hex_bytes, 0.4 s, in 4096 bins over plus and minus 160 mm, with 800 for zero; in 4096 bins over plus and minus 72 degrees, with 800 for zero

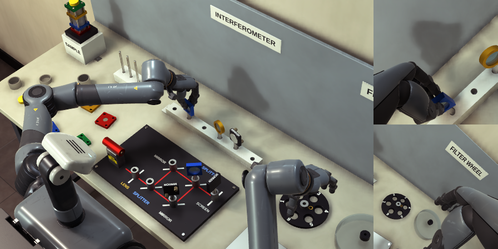R 194 1245 906, 0 100 0, 70 0 72, 96, tips 17 -13 122, 29 106 123, 6 107 125, -18 107 121. L -107 1464 1469, 0 100 1, -79 1 -61, 6, tips 16 -35 123, 24 -57 125, 6 -58 124, -13 -40 65. Base. Camera 2424, -6 73 68, 100 8 0

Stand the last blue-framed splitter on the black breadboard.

80080080080080080000080080080080080080080080080080080080080B8156767FE80281CFFF80D7D27D77F382D7E68008267E07FF7FF7DD800800800
